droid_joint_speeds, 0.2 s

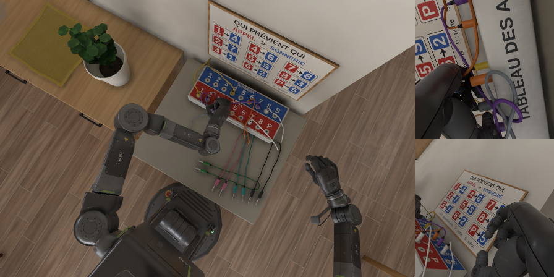R joints 99 46 -123 69 38 52 56, 611 -173 197, 33 72 -60, 25 55 80, 10, tips 17 29 106, 18 65 108, 6 43 74, -10 41 66, -21 39 60. L joints 86 31 -116 96 2 -88 51, 602 247 80, 43 81 -39, -90 40 -15, 12, tips 18 -29 107, 17 -68 108, 6 -44 77, -10 -41 65, -21 -39 60. Torso joints 271. Base. Camera 339 72 1050, 12 10 -99, 64 -77 0

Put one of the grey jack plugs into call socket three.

[0.02, 0.01, 0.00, 0.02, 0.00, -0.01, 0.00, 0.89, 0.000, 0.000, 0.000, 0.000, 0.000, 0.000, 0.000, 0.000, 0.000, 0.000, 0.000, 0.000, 0.000, 0.000, 0.000, 0.19, -0.01, 0.00, 0.19, 0.16, -0.14, -0.07, 0.98, 0.000, -0.033, -0.012, 0.003, 0.041, -0.014, 0.000, 0.001, -0.020, 0.000, -0.004, -0.020, 0.002, -0.001, -0.014, -0.005, 0.000, 0.000, 0.00]
